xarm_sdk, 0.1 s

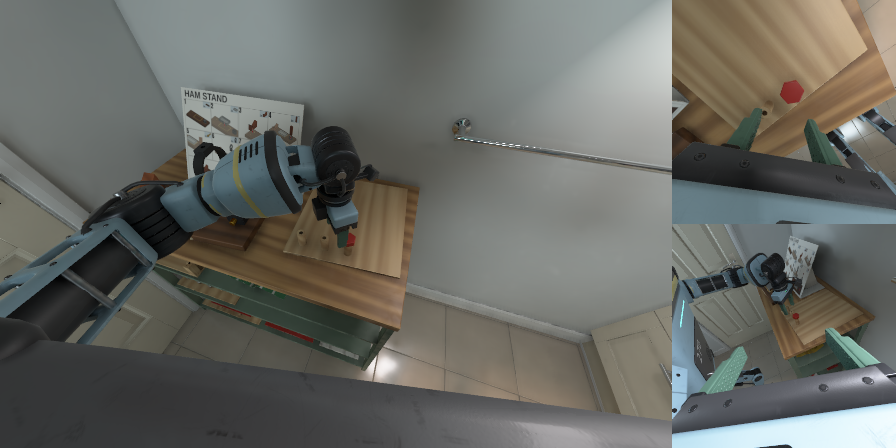R 329 -319 370, 36 82 -45, 90 -43 -6, 110. L 502 42 118, 7 0 -100, -89 -46 -6, 60. Base. Camera 181 8 529, 64 7 -77, 11 -99 0
right.set_servo_cartesian([328.7, -319.1, 369.8, -172.1, -63.1, 57.5])
right.set_gripper_position(850)
left.set_servo_cartesian([501.7, 42.4, 118.0, -176.3, -2.1, -63.0])
left.set_gripper_position(465)
base.move(0.0, 0.0, 0.0)

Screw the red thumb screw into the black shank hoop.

right.set_servo_cartesian([328.5, -319.0, 370.0, -172.1, -63.2, 57.5])
left.set_servo_cartesian([510.0, 18.9, 114.1, -178.9, -0.2, -66.9])
base.move(0.0, 0.2, 0.0)
